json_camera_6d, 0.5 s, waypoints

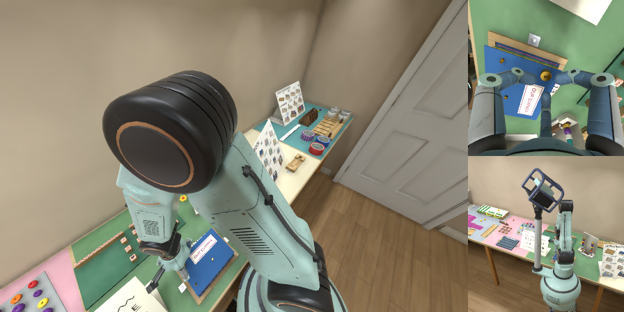R -189 386 563, -1 74 68, -60 -54 59, 33, tips 0 -25 132, 21 12 132, -21 12 133. Base. Camera 741, 0 -74 -67
{"arm": {"position": [-0.189, 0.386, 0.563], "rotation": [-0.800, 0.401, -0.446, -0.600, -0.544, 0.587], "gripper": 0.033, "thumb": [0.000, -0.025, 0.132], "index": [0.021, 0.012, 0.132], "middle": [-0.021, 0.012, 0.133]}, "base": [0.000, 0.000, 0.000]}

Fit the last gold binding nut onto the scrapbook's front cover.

{"arm": {"position": [-0.259, 0.321, 0.546], "rotation": [-0.758, 0.500, -0.419, -0.643, -0.465, 0.609], "gripper": 0.033, "thumb": [0.000, -0.025, 0.132], "index": [0.021, 0.012, 0.132], "middle": [-0.022, 0.013, 0.133]}, "base": [0.000, 0.000, 0.000]}
